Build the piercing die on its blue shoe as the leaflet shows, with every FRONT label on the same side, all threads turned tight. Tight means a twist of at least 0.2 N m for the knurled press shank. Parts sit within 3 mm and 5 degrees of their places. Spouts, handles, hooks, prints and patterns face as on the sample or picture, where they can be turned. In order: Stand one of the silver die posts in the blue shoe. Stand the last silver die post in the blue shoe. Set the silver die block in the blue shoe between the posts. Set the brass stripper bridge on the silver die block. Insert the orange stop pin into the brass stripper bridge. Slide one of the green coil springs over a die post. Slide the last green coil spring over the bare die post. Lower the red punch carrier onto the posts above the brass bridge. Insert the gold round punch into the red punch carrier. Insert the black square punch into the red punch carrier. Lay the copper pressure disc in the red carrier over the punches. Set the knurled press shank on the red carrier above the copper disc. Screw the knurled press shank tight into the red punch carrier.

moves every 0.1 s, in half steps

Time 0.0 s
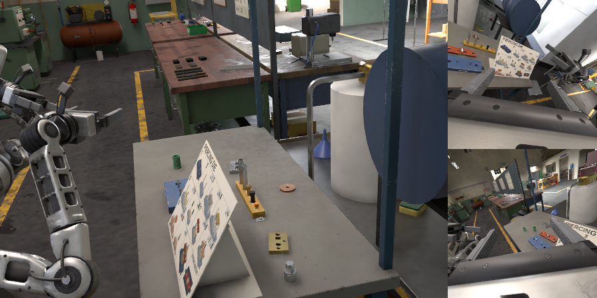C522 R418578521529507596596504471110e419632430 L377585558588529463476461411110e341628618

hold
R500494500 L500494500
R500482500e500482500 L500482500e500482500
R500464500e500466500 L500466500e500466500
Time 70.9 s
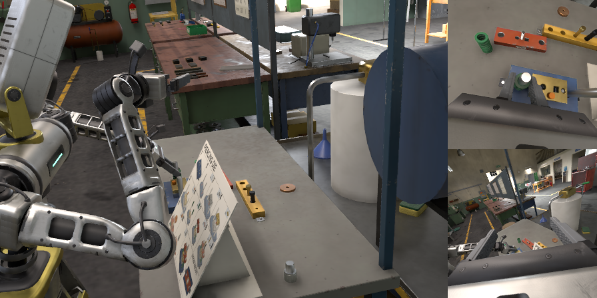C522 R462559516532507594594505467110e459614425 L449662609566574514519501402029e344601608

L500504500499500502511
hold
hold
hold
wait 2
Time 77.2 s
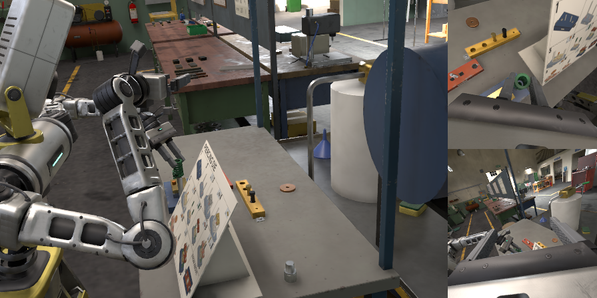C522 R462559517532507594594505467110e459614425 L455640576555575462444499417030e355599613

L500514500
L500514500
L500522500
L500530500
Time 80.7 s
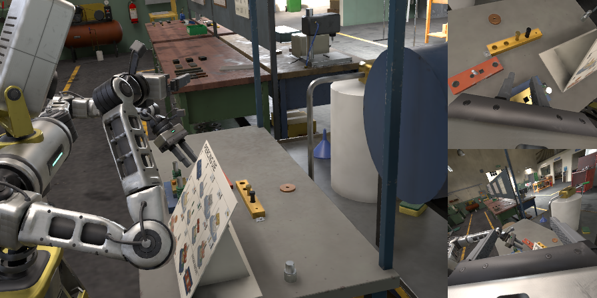C522 R462559517532507594594505467110e459614425 L465647594559575470455499411032e360598615

L553530590501480498497
L553530590501480498500
L552530589501480498500
L545536581501482498500
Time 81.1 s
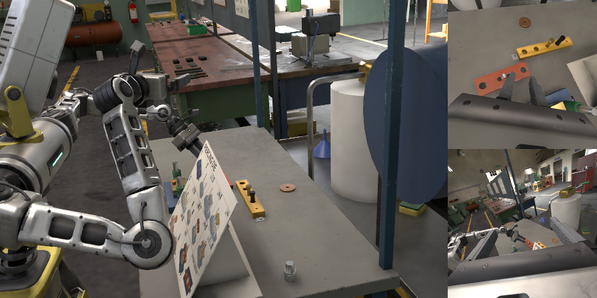C522 R462559517532507594594505467110e459614425 L477654613563574479469500405029e371596617

L538542567500484500500
L524542543
L510536519503496500500
L501520506
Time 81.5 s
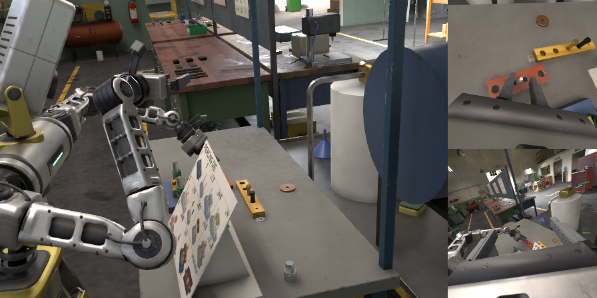C522 R462559517532507594594505467110e459614425 L481662621564575483474500403029e379596618

hold
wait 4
L501500498
hold
L501500498
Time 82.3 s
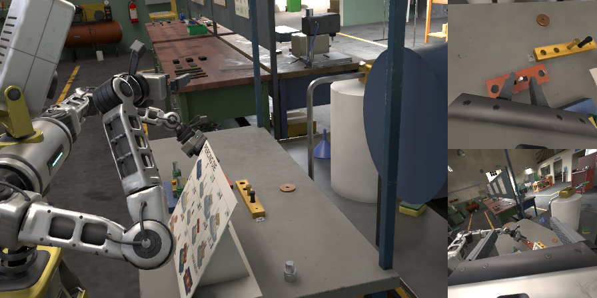C522 R462559517532507594594505467110e459614425 L481663621565575483475500403029e379596618

hold
hold
L506512499
L510526498
L511532496
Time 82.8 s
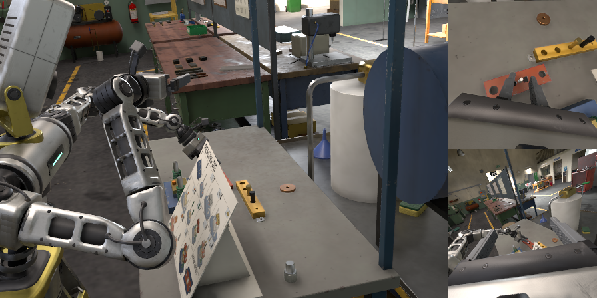C522 R462559517532507594594504467110e459614425 L482664620565574483474500403029e382596618

L508532499
L506528499
L503522500
L500512500
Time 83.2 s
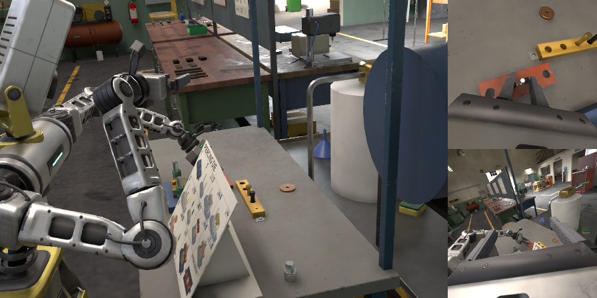C522 R462559517532507594594505467110e459614425 L484671620565575483475500403029e386596618

hold
hold
L500500500500500500471
hold
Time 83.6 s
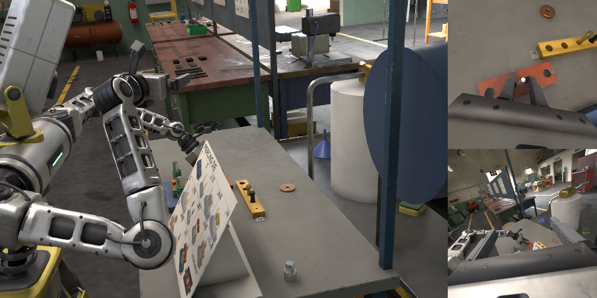C522 R462559517532507594594504467110e459614425 L484672620565575483474500403014e386596618

hold
hold
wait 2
L500480500
L498456499
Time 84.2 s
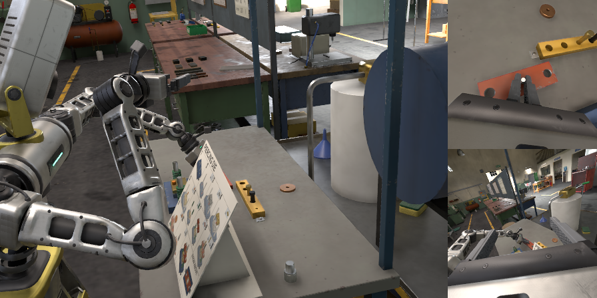C522 R462559517532507594594505467110e459614425 L483671620564575483474500403008e385596618

L496424492500500497500
L481406482
L466406469498502499500e434506495
L450416457498504499500e427514492
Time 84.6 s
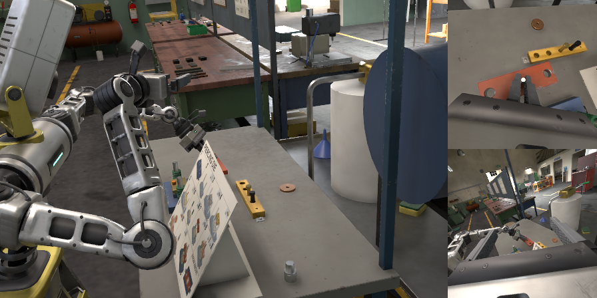C522 R462559517532507594594504467110e459614425 L479654616563575483474500403008e375596618

L439432445500504497500e420516487
L430446437500506497500e421512482
L424456432500506497500e424514476
L424460432498506499500e422516472
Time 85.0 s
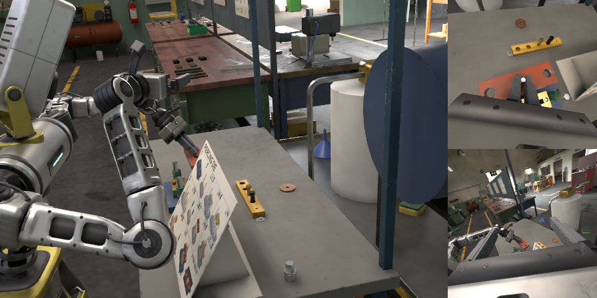C522 R462559517532507594594505467110e459614425 L464643604563575481471500404008e357599614

L431470436498506499500
L443484446
L465506467
L486520486
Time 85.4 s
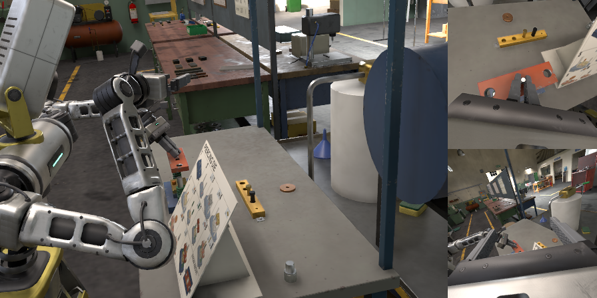C522 R462559517532507594594505467110e459614425 L452640593563575479469500405008e346601609

L495518496
L497504497500502500500
hold
hold
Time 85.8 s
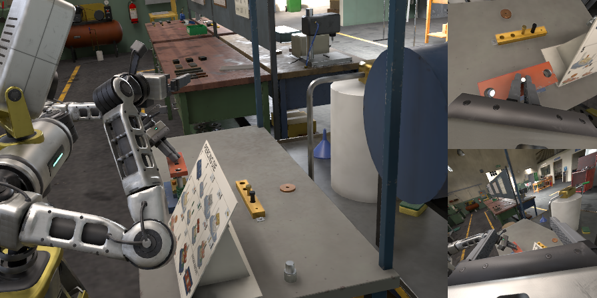C522 R462559517532507594594505467110e459614425 L452643592563575479468500405008e345600609

L500498500500500497500
L500500500
L498504499
L498508499
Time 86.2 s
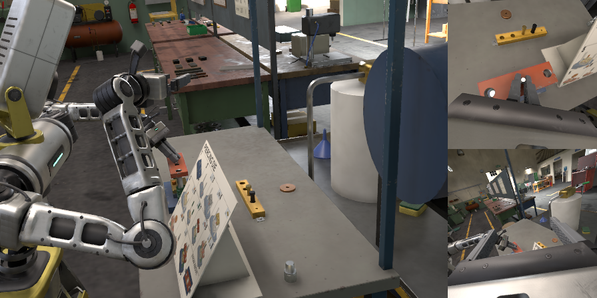C522 R462559517532507594594505467110e459614425 L452644593563574479468500405008e345600608

L498508499
L497506500500500497500
L497506500
L500508500
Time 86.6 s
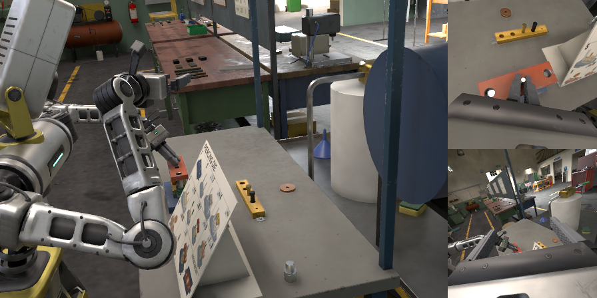C522 R462559517532507594594505467110e459614425 L452646592564574478468500405008e345600608

L500510500
L500512500e503504500
L500506500e503504500
L500506500e503502500
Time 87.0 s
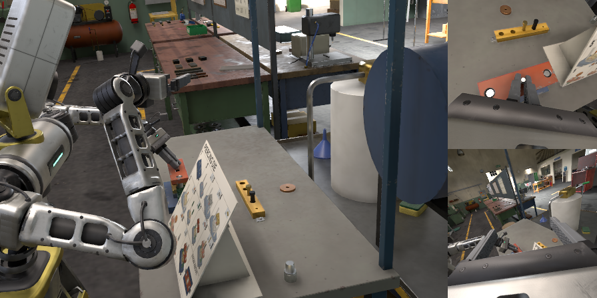C522 R462559517532507594594504467110e459614425 L452649592564574478468500405008e345601608

L500506500e503502500
L500506500e503500500
L500508500e503502500
L500506500e503500500
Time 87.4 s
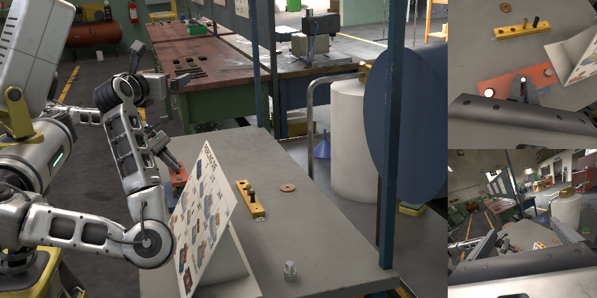C522 R462559517532507594594505467110e459614425 L452652592564574479468500405008e346601609

L500508500e503502500
L500508500e500500500
L500506500e503502500
L500504500e503502500
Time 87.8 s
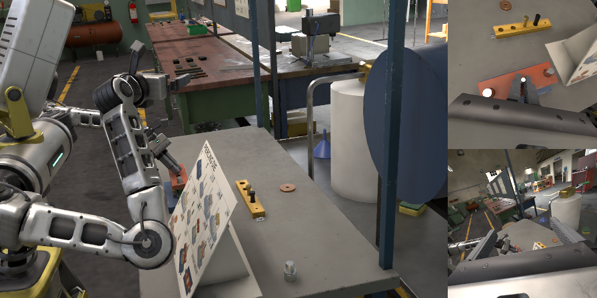C522 R462559517532507594594505467110e459614425 L452654593564574479468500405008e346601609

L500504500e500500500
Le498502499
hold
hold
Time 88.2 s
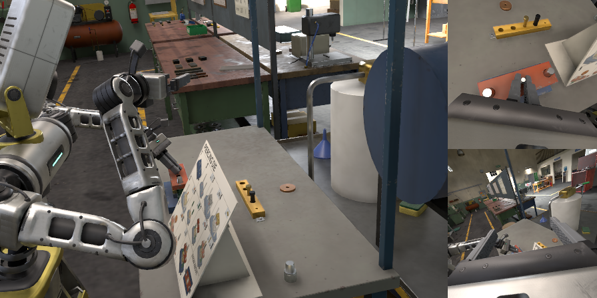C522 R462559517532507594594504467110e459614425 L452654593564574479468501405008e346601609

L500508500499500502510
L500506500
hold
hold
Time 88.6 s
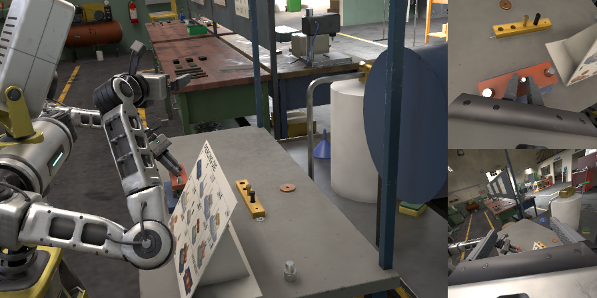C522 R462559517532507594594505467110e459614425 L452654593564574478468500405018e346601609

hold
hold
L500484500
L501466498
L511448496
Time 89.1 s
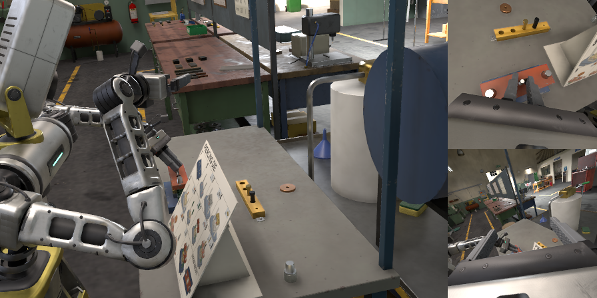C522 R462559517532507594594504467110e459614425 L452649592563574478468500405018e346601609

L525444492500500500504
L553474486
L579512482500500500504e587494535
L592530479
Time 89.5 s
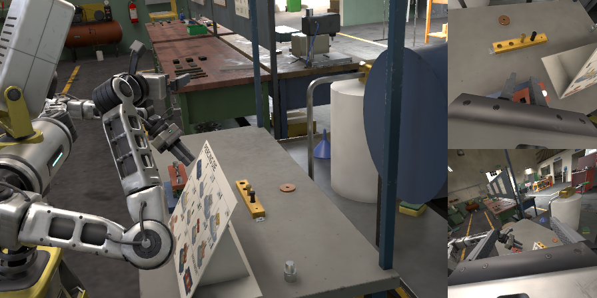C522 R462559517532507594594505467110e459614425 L466646589563574478467500405026e357599614

L591530477500500500503
L589530477
L590530478500500497503
L590532478
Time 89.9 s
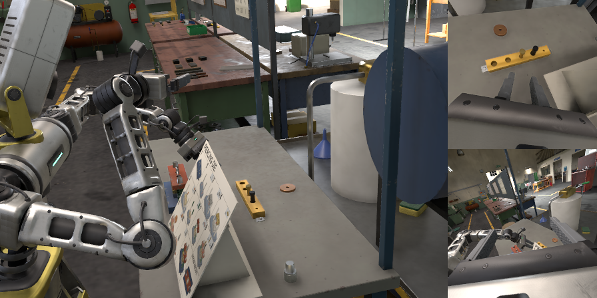C522 R462559517532507594594504467110e459614425 L486652584564574478467500406032e381595618

L589530477500500500503
L583528480
L574526483
L556520489
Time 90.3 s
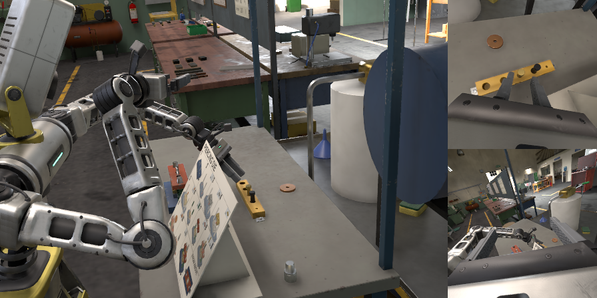C522 R462559517532507594594505467110e459614425 L503658579563574478467499406035e402595615

L536512493
L518504497
hold
L500500500
hold
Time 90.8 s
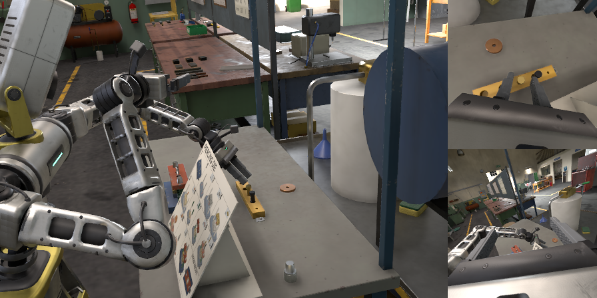C522 R462559517532507594594504467110e459614425 L506659579563574478467500406035e407595613

hold
hold
hold
L499502502
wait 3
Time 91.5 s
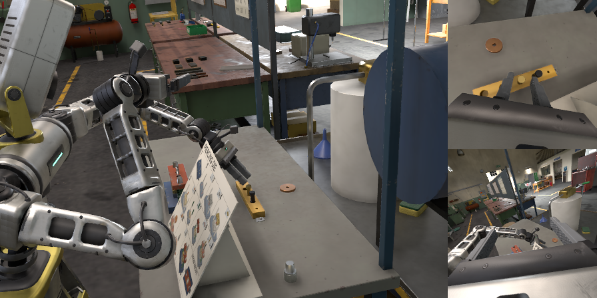C522 R462559517532507594594505467110e459614425 L506660579563574478467500406035e407595613

L507508498
L514518496
L512524494
L507520498500498500500
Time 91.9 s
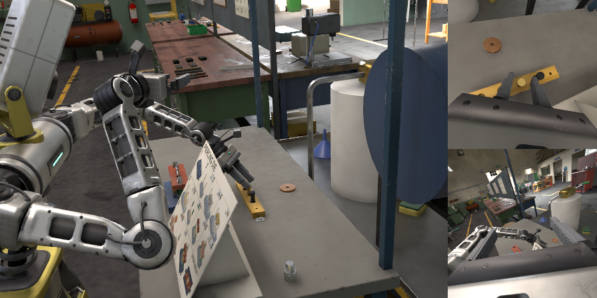C522 R462559517532507594594505467110e459614425 L508664578563574478467500405035e410596612

L501512498
L500504500
hold
L500500500500500500465
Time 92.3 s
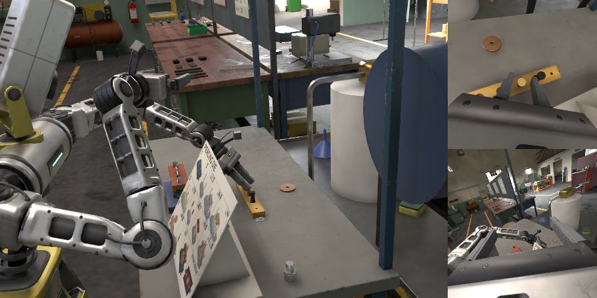C522 R462559517532507594594504467110e459614425 L509664578564574478468500405030e410597612

hold
hold
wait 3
L500480500
L497458500500502500500e489484507
